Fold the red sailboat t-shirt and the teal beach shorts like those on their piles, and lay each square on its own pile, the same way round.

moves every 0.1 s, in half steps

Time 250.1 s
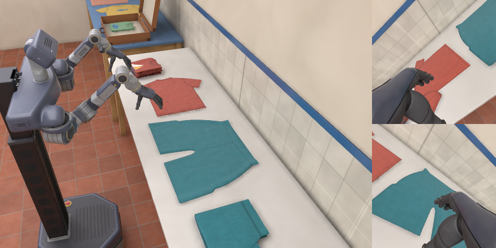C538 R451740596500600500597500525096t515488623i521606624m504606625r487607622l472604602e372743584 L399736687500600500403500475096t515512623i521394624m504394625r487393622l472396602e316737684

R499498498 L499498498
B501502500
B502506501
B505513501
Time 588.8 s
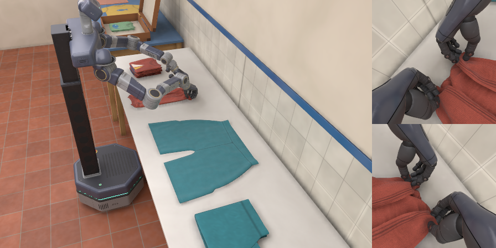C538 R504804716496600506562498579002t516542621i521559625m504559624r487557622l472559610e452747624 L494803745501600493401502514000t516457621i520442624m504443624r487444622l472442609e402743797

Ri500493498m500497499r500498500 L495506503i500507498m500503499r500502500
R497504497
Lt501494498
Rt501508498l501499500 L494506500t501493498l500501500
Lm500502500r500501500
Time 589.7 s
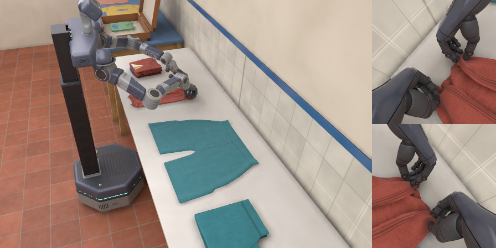C538 R503804715496600506561498579001t516543622i520559625m504558624r487554622l473556610e452747623 L493803745501600493401502514000t516456622i522442625m504446624r487447622l473445609e402743797

R497504497i500491497r500499500l500499500
Li499509497m500502500r500501500l500501500
Rt500510496
Rr500499500
Lt501491497
Lm500502499
Ll500501500
Li499510497r500501500
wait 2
R497498497 L496502501t501490496
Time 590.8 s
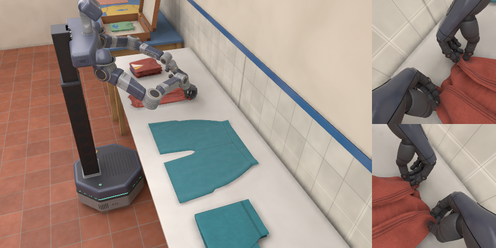C538 R503804715496600506562498579000t516543622i521558625m504558624r487553622l473555610e452747623 L493803745501600492401502514000t516456622i521442625m504447624r487449622l473447609e402743797

R495492496 L494494500m500502500
R492484498i499491497 L494488500
R492478498 L494480500i500511496r500501500l500501500
R492476498e505486497 L492476499
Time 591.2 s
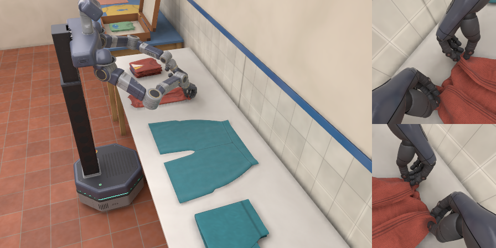C538 R503802715496600506562498579000t516543622i521558625m504557624r487553622l473555610e452746622 L492802745500600493401501514000t516456622i521442626m504449624r487449622l473447609e401742798

R494476498l500499500e505484497 L492476499
R494478500e503488497 L492478498
R494478498 L494478498
R494480498 L496482499
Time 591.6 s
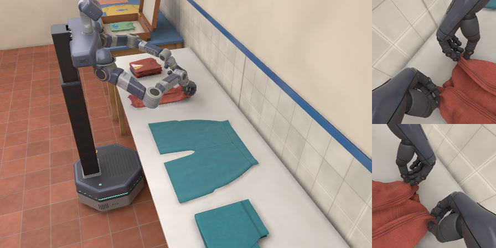C538 R501796714496600506562498579000t516543622i520558625m504557624r487553622l472555610e453743621 L491796745501600493401502514000t516456622i522443625m504449624r487450622l473448609e401740799

R494484498 L496484499
R496492499
L496496499
hold
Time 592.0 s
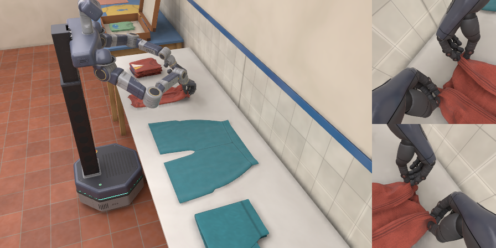C538 R501794714496600506562498579000t516542622i520558625m504557624r487553622l472555610e453743620 L491794744501600493401502514000t516456622i522443625m504449624r487450622l473448609e401740799

hold
R499504502 L502504501
R504508501 L504510501
R506512502 L506514502
R508514502 L508514502
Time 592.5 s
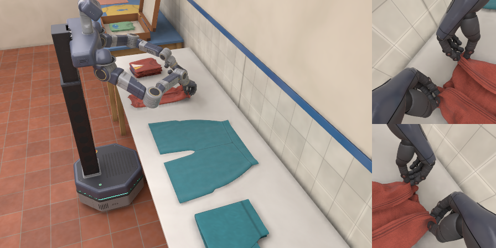C538 R502796714496600506562498579000t516542622i520558625m504557624r487553622l472555610e453743621 L492796745501600493401502514000t516456622i522443625m504449624r487450622l473448609e402741799

R507516504 L508516502
R509516505 L507516504
R507514504 L507514504
R508514502 L507514504
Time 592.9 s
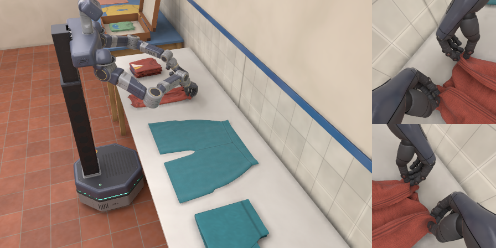C538 R504800715495600506562498579000t516542622i520558625m504557624r487553622l472555610e453745623 L494800746500600493401501514000t516456622i522443625m504449624r487450622l473448609e402742797

R506514502 L506514502e506500494
R504510501i500491497 L504510501
R502504501t500505498i500494498m500498500r500502500l500502500 L502504501t500495498i499507498m500498500r500497500l500497500
Rt499496500i500499499m500502500r500506500l500506500 Lt499504501i499501499m500493501r500492500l500494500
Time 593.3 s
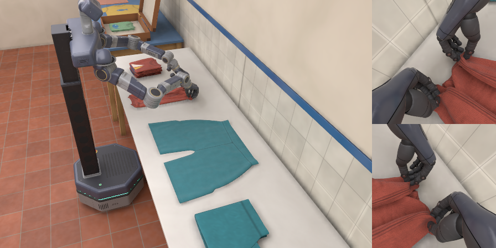C538 R506802716495600506562498579000t516542622i521558625m504557625r487553622l473555610e453746624 L495802746500600493401501514000t516456622i522443626m504449624r487449622l473447609e403742796

Rt499490502i500503500m500504501r500508500l500505499 Lt499511502i499496500m500490502r501492500l500490500
Rt499490502i500504500r500507500l500506500 Lt499512502r500491500l500492500
Rl500505500 Lm500495501l500494500
Lt500503501m500497500
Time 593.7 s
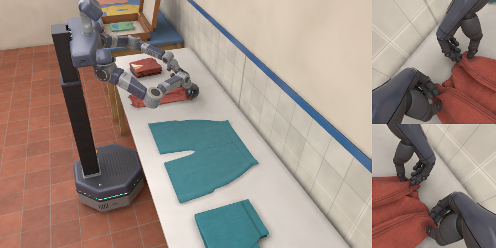C538 R506802716496600506562498579014t515532624i521561625m504561626r487562622l472562609e453746624 L495802746501600493401502514013t515467624i521439625m504439625r487439621l473437609e403742796

Lr500499500
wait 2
Rt500496500i500504500m500505500r500504500l500505500 Lt500503500i500496500m500496501r500497500l500496500
Rt500494500i500506500m500507500r500506500l500506500 Lt500506500i500493500m500492500r500494500l500494500
Rl500505500 Lm500492500
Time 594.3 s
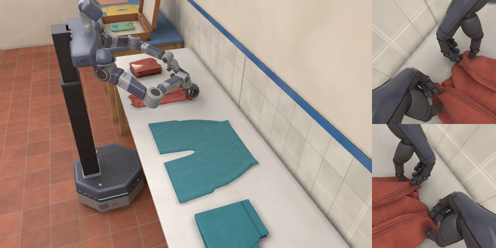C538 R506802716496600506562498579022t515528624i521565625m504565626r487566622l472568609e453746624 L495802746501600493401502514021t515471625i521435625m504434625r487435621l472432609e403742796

Lm500497500l500497500
hold
Lm500502500
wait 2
Rr500501500l500501500 Lt500501500r500499500
R498492499 L500492500
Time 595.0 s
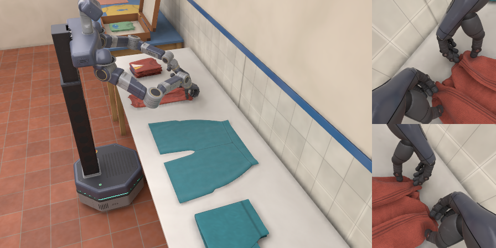C538 R506802716496600506562498579027t515526624i521568625m504568626r487568622l472570609e453746624 L495802746501600493401502514027t515474625i521432625m504432625r487432622l472430609e403742796

R500484500t500499500i500501500m500501499r500501500l500501500 L499484502t500501500i500499500m500499500r500499500l500499500
R501480498l500501500 L499480502
R501478498t500498500i500502500m500502500r500501500l500502500e506484500 L499478504t500501500i500499500m500498500r500499500l500498500
R501474498l500501500 L499474502
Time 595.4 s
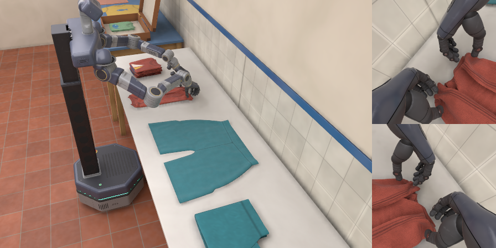C538 R506798715496600506562498579029t515525624i521569625m504569625r487569622l472572609e454744624 L496799746500600493401501514029t515475625i521431626m504431625r487431622l472429609e403741797

R501474498r500502500l500501500 L499472502t500502500i500499500m500498500r500498500
R501476498t500499500i500501500l500501500 L499474502i500499500m500499500l500499500
R501476498t500499500m500501500 L501476504i500498500m500499500l500499500
R501478498 L499480502i500499500
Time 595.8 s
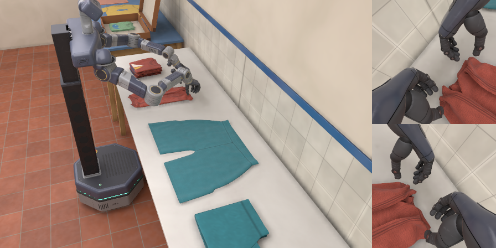C538 R507793715496600506562498579032t515523624i521570625m504570625r487571622l472573609e454742623 L496793747501600493401502514032t514477625i521430626m504429625r487429622l472427609e403738798

R501482498 L499484502
L497490501
R498496499
L498498499
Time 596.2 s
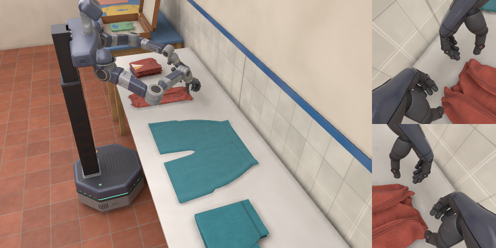C538 R507791715496600506562498579032t515523624i521570625m504571625r487571622l472573609e455741623 L496791747501600493401501514032t514477625i521429626m504429625r487429622l472427609e403738798

hold
R498498499 L497498501
R500496494503506503500 L496496507496494501500
R502494488504512506500t500499500i500501500l500501500 L492494512491490501500t501501500l500499500
R501494484506514506500 L491494516489486501500e488502511
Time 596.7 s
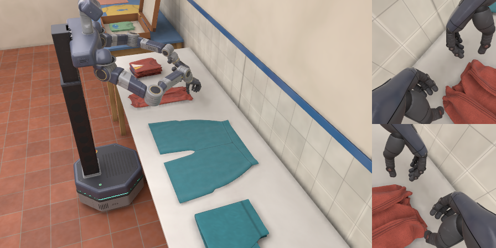C538 R508790714494599508565498576033t515523624i521571625m504571625r487571622l472573609e454741622 L496790749500599490401501510033t515477625i521429626m504429625r487429622l472427609e402738799

R501494484508516509500 L491496516489484501500i500499500m500499500r500499500e486502512
R501494484508518509500 L489494515489484501500
R502494482508518509500m500501500r500501500 L488494517487484502500
R502494480508518509500 L489494520487484502500
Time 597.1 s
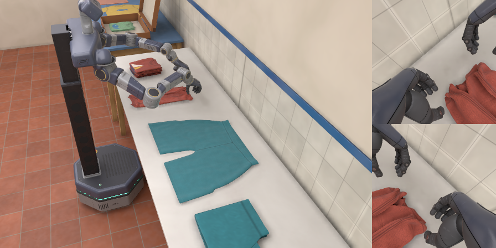C538 R508789710488598516576499565034t515522624i521571625m504571625r487572622l472574609e452742619 L494789753501598480400501496034t515478625i521428626m504428625r487428622l472426609e399739802

R502494480507520511500l500501500e494498485 L489494520487482502500t500501500l500499500
R502494482509520511500 L489494520485480501500
R502494482510522509500 L488494517485480501500r500499500
R502494482509522511500 L489496515484480503500
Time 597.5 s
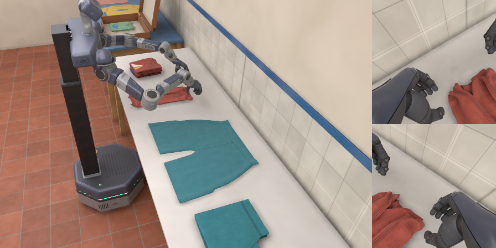C538 R509788706484596525585501552034t515522624i521571625m504572625r487572622l472575609e450743615 L492788756504595469402498481035t515478625i521428626m504428625r487427622l472425609e394742804

R501494484511522512500t500499500i500501500m500501500r500501500 L489496513484480503500i500499500m500499500
R501496484511524512500 L491496514482478503500e485508506
R501496485511524512500t501498500i500501500l500501500 L492496512482476503500t500501500l500499500
R499496489511526512500 L491498510482476503500
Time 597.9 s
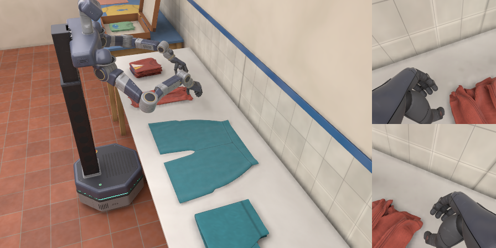C538 R510787703480591536593506536036t515521624i521572625m504573625r487573622l472575609e448745612 L490787759508590458407492465036t515479625i521427626m504427625r487427622l472425609e390744806

R496498492510526514500 L492500506484478503500
R497500495508526513500e499500497 L495500503487476506500
R497500495504526514500i500501500r500501500 L496500501491474510500r500499500
R497500497501528515500 L497500497492472510500
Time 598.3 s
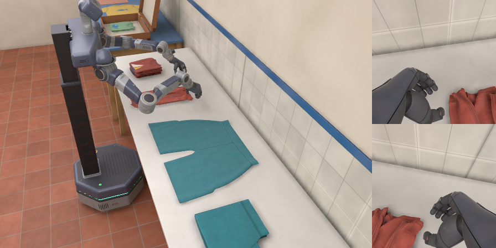C538 R509787702479587545597515517037t515520624i521573625m504573625r487574622l472575609e447746611 L490788759512587451415483449037t515479625i521427626m504427625r487426622l472424609e389746805

R496500501499528515500 L497500497492472510500
R496502501499528515500 L497500497490472511500e517492493
R495502503499530515500m500501500l500501500 L497502497490472511500t500501500i500499500m500499500
R495502503499530515500 L497502497492474512500
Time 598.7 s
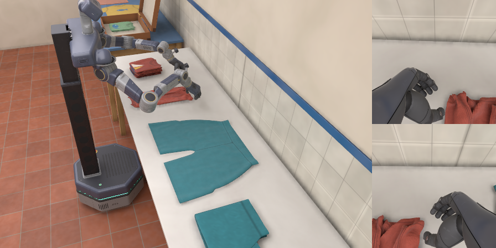C538 R509788703480585549596526495038t515520624i521574625m504573625r487574622l472576609e448745613 L490788758516584448430473434038t515479625i521427626m504427625r487426622l472424609e392746804

R495502503499528515500 L495504496492474512500
R495502503499528515500 L497504497492472512500
R493502502499528515500t500499500e511492516 L497504495492472512500l500499500
R495504503499528515500 L497502495492474512500
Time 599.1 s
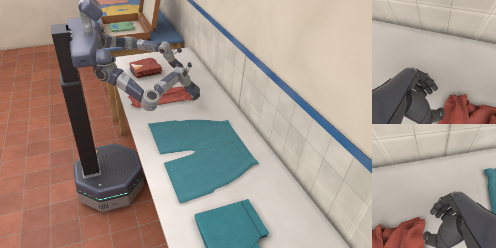C538 R508789703482583553590536474038t515520624i521574625m504574625r487574622l472576609e450745616 L489789757519582447448462423038t515480625i521426626m504426625r487426622l472424609e395746801

R495504503499528515500 L497502495492474512500
R495504503499528515500 L497504495492474510500
R495504503499528515500i500501500 L498504493492474510500t500501500r500499500
R495504503497526516500 L499504496491474514500e522492484
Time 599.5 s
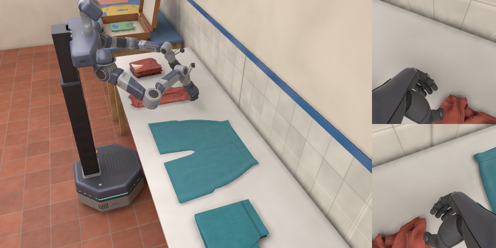C538 R508790704484581556579545458039t515520624i521574625m504574625r487574622l472576609e452745620 L489790756522581446466455418039t515480625i521426626m504426625r487426622l472424609e399746798

R494502504497524516500 L499502496493476515500
R494502504495522515500 L499502496495478515500
R494504504494522517500m500501500r500501500l500501500e516486528 L500504494494480517500i500499500m500499500l500499500
R496504505494520517500 L501504492493482516500
